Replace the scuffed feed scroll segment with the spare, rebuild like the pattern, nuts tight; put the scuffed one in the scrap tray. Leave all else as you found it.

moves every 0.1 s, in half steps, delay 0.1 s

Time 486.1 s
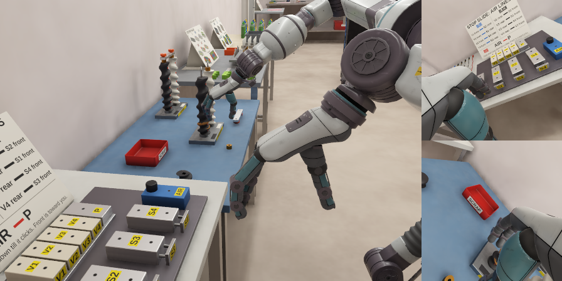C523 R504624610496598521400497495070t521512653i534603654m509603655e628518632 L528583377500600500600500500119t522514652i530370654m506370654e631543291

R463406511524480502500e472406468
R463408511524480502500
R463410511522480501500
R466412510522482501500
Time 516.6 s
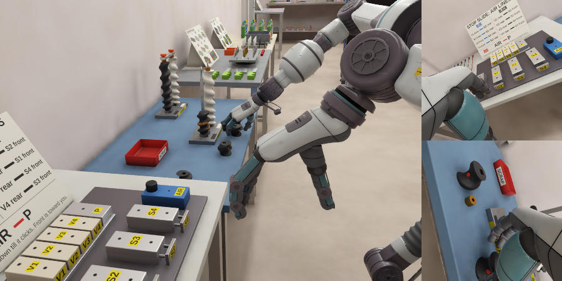C523 R524653636481586548406498467068t521513653i534602655m509603655e646536636 L528583377500600500600500500119t522514652i530370654m506370654e631543291

R477436431
R448442438499502497500
R428448444
R414452453499502497500
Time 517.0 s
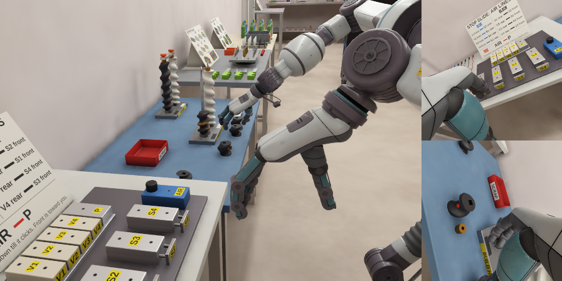C523 R519640622482586548405499467068t521513653i534602655m509603655e647533636 L528583377500600500600500500119t522514652i530370654m506370654e631543291

R408452463
R407454476498502499500
R407460492
R419474513500502500500
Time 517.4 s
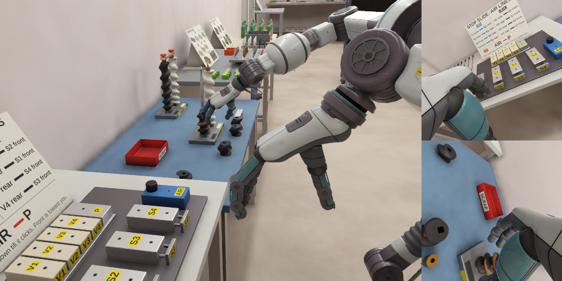C523 R500630615484587547405500469068t521513653i534602655m509603655e636543635 L528583377500600500600500500119t522514652i530370654m506370654e631543291

R439492534
R459506550
R474516557e483506497
R483522553
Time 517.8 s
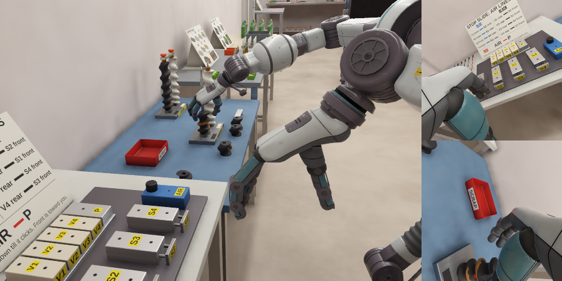C523 R487630624485587547405500470068t521513653i534602655m509603655e626551634 L528583377500600500600500500119t522514652i530370654m506370654e631543291

R486520545
R492516530
R496506514
hold
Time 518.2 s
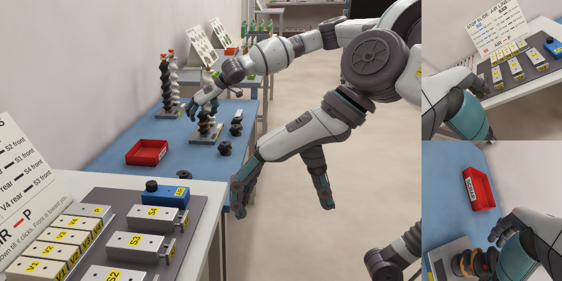C523 R485633631485587547405500469068t521513653i534602655m509603655e625552634 L528583377500600500600500500119t522514652i530370654m506370654e631543291

hold
R500500500t500506500i500496500m500496500
R499500502t500507500i500495500m500495500
Ri500495500m500495500
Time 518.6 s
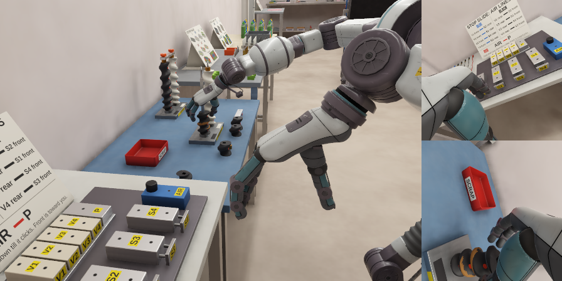C523 R485633631484587548405500469061t521518653i534599655m509600655e625552633 L528583377500600500600500500119t522514652i530370654m506370654e631543291

R500500500500502500500t500504500i500495500m500495500
Rt500503500i500495500m500495500
Rt500503500i500495500m500495500
Rt500503500i500495500m500495500
